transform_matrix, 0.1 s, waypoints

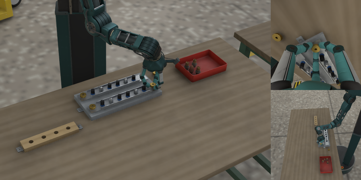R 278 306 43, 0 0 -100, 85 -52 0, 22, tips 0 -19 153, 16 9 153, -17 10 153. Base. Camera 1784 60 1229, -77 9 -63, 8 100 4
matrix: 0.520 0.854 -0.001 0.278 0.854 -0.520 0.003 0.306 0.002 -0.003 -1.000 0.043; gripper: 0.022; thumb: 0.000 -0.019 0.153; index: 0.016 0.009 0.153; middle: -0.017 0.010 0.153
base: 0.000 0.000 0.000

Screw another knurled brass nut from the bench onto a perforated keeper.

matrix: 0.686 0.728 0.000 0.278 0.728 -0.686 0.003 0.306 0.002 -0.003 -1.000 0.043; gripper: 0.006; thumb: 0.000 -0.014 0.150; index: 0.008 0.005 0.148; middle: -0.010 0.006 0.148
